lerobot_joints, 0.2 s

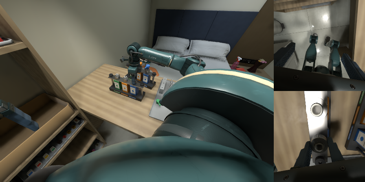R joints 55 66 -51 96 -102 98 -6, 451 -399 151, 0 1 -100, 50 -87 -1, 37. L joints 155 26 -132 120 -40 67 -119, 334 113 331, 0 0 -100, 0 -100 0, 110. Torso joints 415. Base. Head -45 45. Camera 86 -57 546, 50 -50 -71, -71 -71 0
{"right_j1.pos": 55.1, "right_j2.pos": 66.0, "right_j3.pos": -50.5, "right_j4.pos": 96.0, "right_j5.pos": -102.3, "right_j6.pos": 97.9, "right_j7.pos": -5.6, "right_grip.pos": 33, "left_j1.pos": 154.6, "left_j2.pos": 26.1, "left_j3.pos": -131.6, "left_j4.pos": 119.8, "left_j5.pos": -39.5, "left_j6.pos": 66.7, "left_j7.pos": -119.4, "left_grip.pos": 100, "t1.pos": 415.5, "forward.pos": 0.0, "left.pos": 0.0, "turn_left.pos": 0.0, "pan.pos": -45.1, "tilt.pos": 44.9}

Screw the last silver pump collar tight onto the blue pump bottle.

{"right_j1.pos": 55.5, "right_j2.pos": 66.1, "right_j3.pos": -51.4, "right_j4.pos": 95.6, "right_j5.pos": -101.9, "right_j6.pos": 97.8, "right_j7.pos": 21.7, "right_grip.pos": 30, "left_j1.pos": 154.6, "left_j2.pos": 26.0, "left_j3.pos": -131.5, "left_j4.pos": 119.6, "left_j5.pos": -39.4, "left_j6.pos": 66.9, "left_j7.pos": -119.5, "left_grip.pos": 100, "t1.pos": 414.4, "forward.pos": 0.1, "left.pos": -0.1, "turn_left.pos": 0.0, "pan.pos": -44.9, "tilt.pos": 44.9}
